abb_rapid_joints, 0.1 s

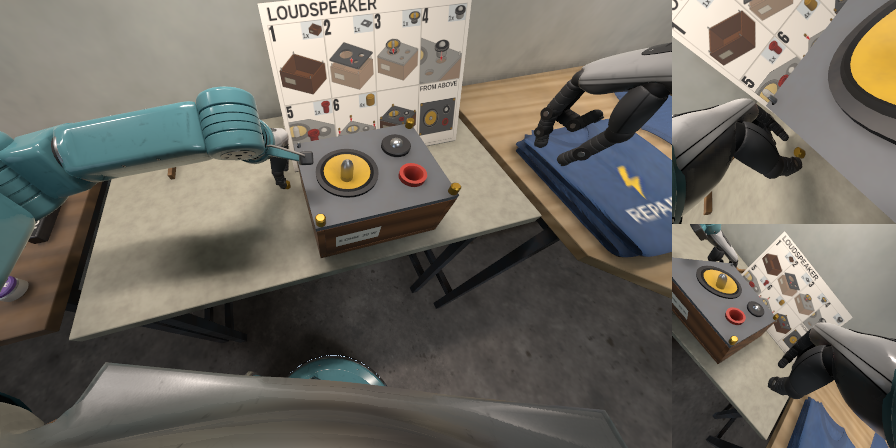R joints 121 76 -82 127 94 -71 21, 469 -264 207, 0 0 -100, 85 53 0, 10, tips 15 29 124, 15 65 125, 6 44 75. L joints 86 40 -78 120 41 -91 80, 540 144 42, -1 0 -100, -100 -9 1, 20, tips 15 -23 124, 15 -71 126, 6 -44 74. Torso joints 171. Base. Camera 198 5 426, 51 4 -86, 8 -100 0
T_ROB_R: MoveAbsJ [120.6,76.4,-82.1,126.7,93.9,-71.4,21.3], vmax, fine, tool0;
T_ROB_R: g_MoveTo 9.9;
T_ROB_R: Set_thumb [15.2,29.3,124.4];
T_ROB_R: Set_index [15.0,64.7,125.5];
T_ROB_R: Set_middle [6.4,43.8,74.5];
T_ROB_L: MoveAbsJ [86.2,40.5,-78.3,120.2,41.0,-90.7,80.3], vmax, fine, tool0;
T_ROB_L: g_MoveTo 19.9;
T_ROB_L: Set_thumb [15.2,-22.5,124.5];
T_ROB_L: Set_index [15.1,-71.3,125.6];
T_ROB_L: Set_middle [6.2,-43.5,74.1];
Set_torso [170.7];
Set_base [0.0,0.0,0.0];

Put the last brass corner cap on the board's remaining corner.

T_ROB_R: MoveAbsJ [120.5,79.4,-81.2,123.8,91.9,-74.0,23.0], vmax, fine, tool0;
T_ROB_R: g_MoveTo 9.3;
T_ROB_R: Set_thumb [15.2,29.6,124.2];
T_ROB_R: Set_index [15.4,64.8,125.1];
T_ROB_R: Set_middle [6.3,43.9,74.7];
T_ROB_L: g_MoveTo 20.3;
T_ROB_L: Set_thumb [15.3,-22.7,124.3];
T_ROB_L: Set_index [15.5,-71.4,125.3];
T_ROB_L: Set_middle [6.2,-43.6,74.2];
